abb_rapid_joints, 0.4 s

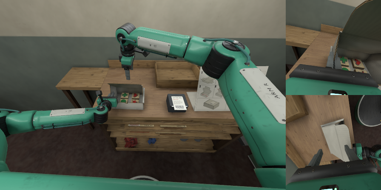R joints 99 1 -90 68 -87 88 -18, 653 106 264, 12 4 -99, -99 9 -11, 75. L joints 61 53 -95 118 -20 -68 102, 638 237 102, 97 1 -25, 2 -100 2, 2. Torso joints 676. Base. Head 3 46. Camera 136 5 618, 69 3 -72, 5 -100 0
T_ROB_R: MoveAbsJ [99.2,1.0,-90.5,68.4,-86.9,88.5,-17.5], vmax, fine, tool0;
T_ROB_R: g_MoveTo 75.3;
T_ROB_L: MoveAbsJ [61.3,53.4,-94.5,118.2,-19.8,-67.6,102.1], vmax, fine, tool0;
T_ROB_L: g_MoveTo 2.4;
Set_torso [676.0];
Set_base [0.0,0.0,0.0];
Set_head [2.8,45.7];

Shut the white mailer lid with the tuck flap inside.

T_ROB_R: MoveAbsJ [98.6,-6.0,-91.5,57.7,-87.2,89.7,-25.5], vmax, fine, tool0;
T_ROB_L: MoveAbsJ [61.4,53.4,-94.5,118.1,-19.1,-67.4,102.0], vmax, fine, tool0;
T_ROB_L: g_MoveTo 0.3;
Set_base [0.0,0.1,0.0];
